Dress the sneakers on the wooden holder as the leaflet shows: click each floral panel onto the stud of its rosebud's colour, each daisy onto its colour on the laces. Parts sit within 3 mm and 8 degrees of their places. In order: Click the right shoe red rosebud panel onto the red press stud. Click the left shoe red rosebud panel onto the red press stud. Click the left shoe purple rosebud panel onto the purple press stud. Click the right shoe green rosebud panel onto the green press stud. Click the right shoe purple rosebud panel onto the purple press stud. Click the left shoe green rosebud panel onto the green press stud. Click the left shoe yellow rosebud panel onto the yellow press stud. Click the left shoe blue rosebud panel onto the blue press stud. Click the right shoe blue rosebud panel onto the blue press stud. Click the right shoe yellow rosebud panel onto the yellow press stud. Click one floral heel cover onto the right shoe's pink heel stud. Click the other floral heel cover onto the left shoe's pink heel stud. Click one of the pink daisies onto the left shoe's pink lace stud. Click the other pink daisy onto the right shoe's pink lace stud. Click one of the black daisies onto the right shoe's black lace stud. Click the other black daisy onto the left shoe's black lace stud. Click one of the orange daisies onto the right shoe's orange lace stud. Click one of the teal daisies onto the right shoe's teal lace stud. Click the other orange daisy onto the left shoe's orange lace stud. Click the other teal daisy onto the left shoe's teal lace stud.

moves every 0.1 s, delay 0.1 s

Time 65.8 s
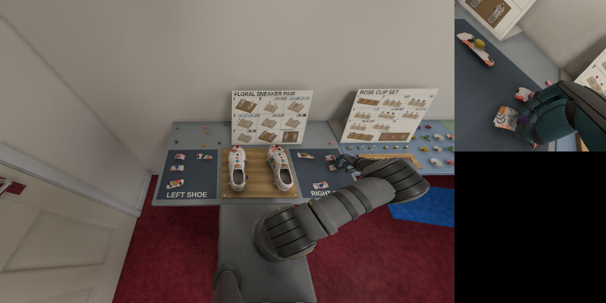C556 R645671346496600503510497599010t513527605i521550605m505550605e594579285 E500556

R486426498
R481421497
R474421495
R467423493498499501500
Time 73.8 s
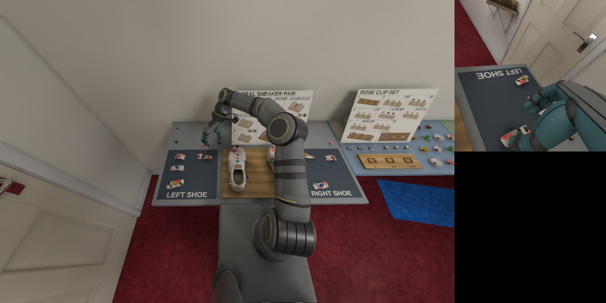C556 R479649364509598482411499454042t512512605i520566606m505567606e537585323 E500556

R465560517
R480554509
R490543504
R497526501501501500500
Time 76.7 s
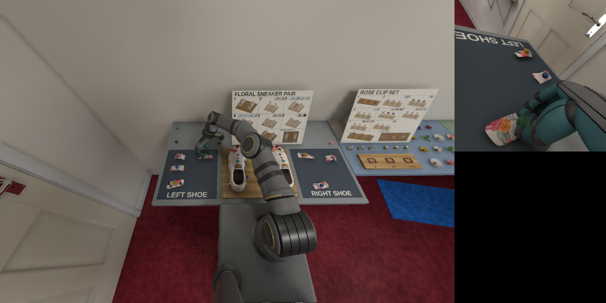C556 R468677365509598480410499457011t513526604i520549605m506550605e526605326 E500556

R506452504479532483500t501510497i499494498
R511449502475539480500t501511497
R516450499472543478500t501512496m500494497
R521455497471544477500
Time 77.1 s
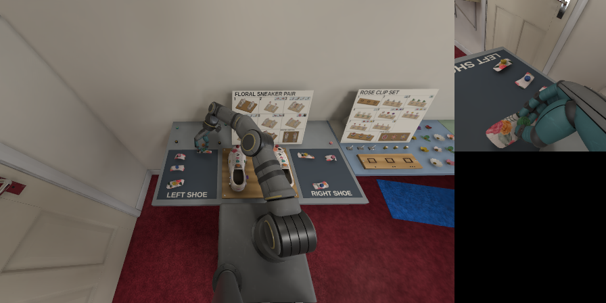C556 R470661365514587453401512492010t513526604i520549605m505550605e527598326 E500556

R525460496469545477500i498494498
R529467494469545477500m500494498
R533472492469545477500
R536476490468544477500
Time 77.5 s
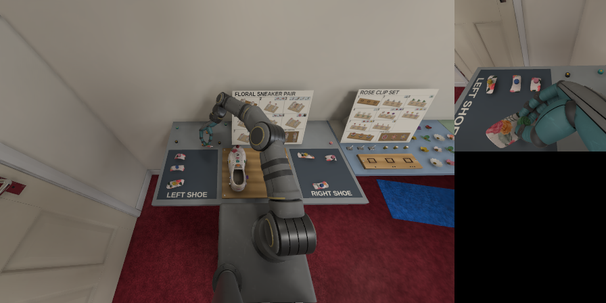C556 R478647363501562422415542532010t513527604i520549605m505550605e535587324 E500556

R538480489468544477500
R540485488467544477500
R542488487467544477500
R543491486467543478500
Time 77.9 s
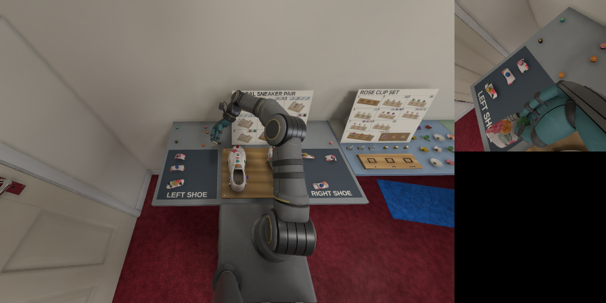C556 R490640359469534411453576545010t513527604i520549605m505550605e544576319 E500556

R543493485466543478500
R543496484466542478500
R544499483465542478500
R544502482464541478500
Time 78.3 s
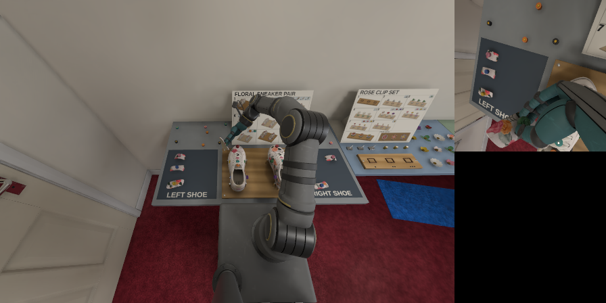C556 R503637354433514427494597523010t513527604i520549605m505550605e549567311 E500556

R545504482464541478500
R544507481463540479500
R545511481463540479500
R544519481462539479500
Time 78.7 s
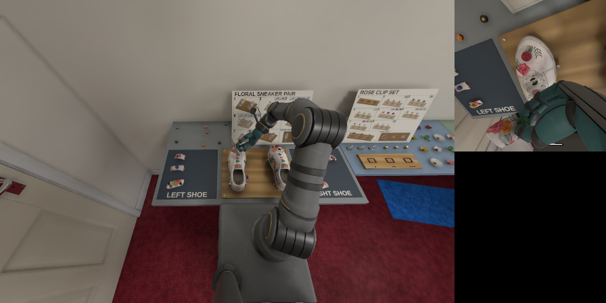C556 R517639349408510463520595477010t513527604i520549605m505550605e551562306 E500556

R542526482462539480500
R533535484464536481500
R523540488467532484500
R510539492474524487500
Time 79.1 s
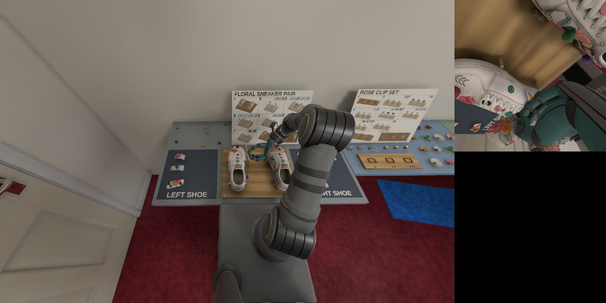C556 R530648344403524500517570431010t513527604i520549605m505550605e554563307 E500556

R502534496481517491500t500511497m500493497
R498521498489510494500
hold
hold
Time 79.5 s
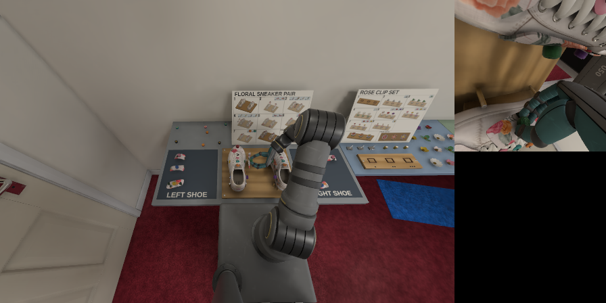C556 R531659343407535512508552415010t513526604i520549605m505550605e554567311 E500556

hold
hold
R496503503492500502500
R491506504486501504500
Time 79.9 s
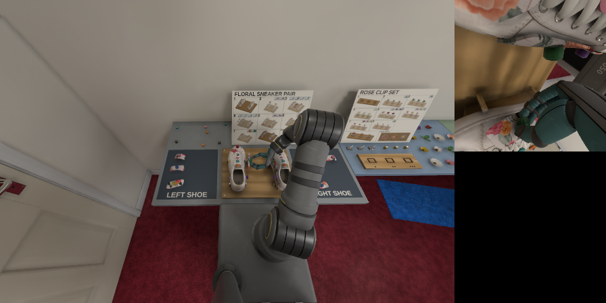C556 R531659343407536512508550414010t513526604i520549605m505550605e554568311 E500556

R489507505486501504500
R490505503
R492503502
R492503501
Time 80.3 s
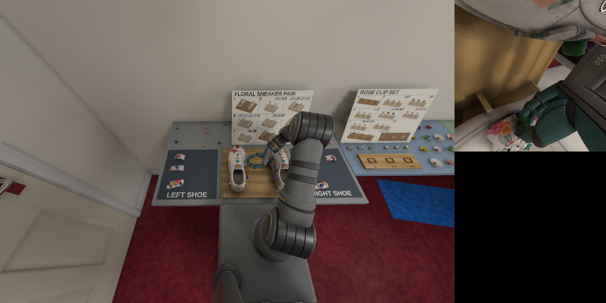C556 R527661344406534509506539408010t513526604i520549605m505550605e553573315 E500556

R492503501
R493502501500500500500
R493502501t500511497i499495499m500494498
R491503502t501512496i499495498m500494497
